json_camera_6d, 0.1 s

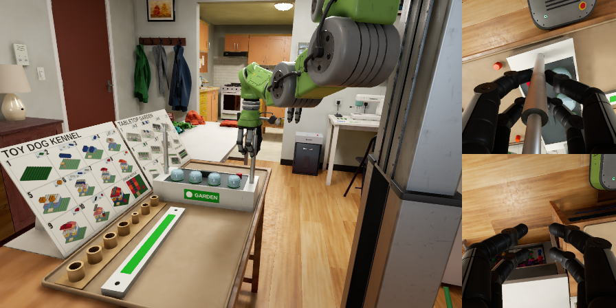R 318 -174 1352, -4 95 29, -37 26 -89, 26, tips 18 -21 146, 18 21 146, -18 21 147, -18 -21 146. L 63 -7 938, -3 96 29, -50 24 -84, 9, tips 19 12 145, 18 -14 146, -18 -5 145, -18 4 145. Base. Camera 453, 3 -96 -29
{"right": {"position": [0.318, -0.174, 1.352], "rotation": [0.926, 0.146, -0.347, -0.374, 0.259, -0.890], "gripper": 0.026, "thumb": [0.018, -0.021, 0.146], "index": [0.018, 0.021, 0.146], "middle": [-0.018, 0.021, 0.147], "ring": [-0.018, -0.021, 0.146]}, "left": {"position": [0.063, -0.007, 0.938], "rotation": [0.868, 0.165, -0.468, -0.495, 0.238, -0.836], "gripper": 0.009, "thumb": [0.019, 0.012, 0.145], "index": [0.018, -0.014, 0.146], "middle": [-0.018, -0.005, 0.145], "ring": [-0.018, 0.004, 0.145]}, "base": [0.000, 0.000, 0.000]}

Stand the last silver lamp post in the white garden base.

{"right": {"position": [0.318, -0.174, 1.354], "rotation": [0.926, 0.143, -0.348, -0.374, 0.257, -0.891], "gripper": 0.026, "thumb": [0.018, -0.022, 0.147], "index": [0.018, 0.021, 0.147], "middle": [-0.018, 0.021, 0.146], "ring": [-0.018, -0.020, 0.146]}, "left": {"position": [0.062, 0.014, 0.942], "rotation": [0.869, 0.170, -0.464, -0.493, 0.226, -0.840], "gripper": 0.000, "thumb": [0.019, -0.021, 0.125], "index": [0.018, 0.033, 0.111], "middle": [-0.018, 0.036, 0.109], "ring": [-0.018, -0.037, 0.109]}, "base": [0.000, 0.000, 0.000]}
